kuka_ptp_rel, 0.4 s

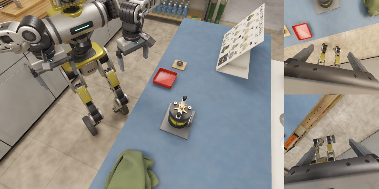R joints 137 53 -108 115 -56 97 -120, 343 -212 309, 0 0 -100, 0 -100 0, 110. L joints 118 22 -95 85 116 -98 64, 442 67 304, 0 0 -100, 0 -100 0, 110. Torso joints 378. Base. Camera 899 -237 793, -49 36 -79, 62 79 -2

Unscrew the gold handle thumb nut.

R: PTP_REL {A1 0.00, A2 -0.12, A3 0.02, A4 -0.02, A5 0.03, A6 -0.02, A7 0.07}
L: PTP_REL {A1 -0.01, A2 0.11, A3 0.00, A4 0.07, A5 0.00, A6 0.02, A7 -0.03}
SET_base({forward 45.8, left -5.3, turn_left -11.51})
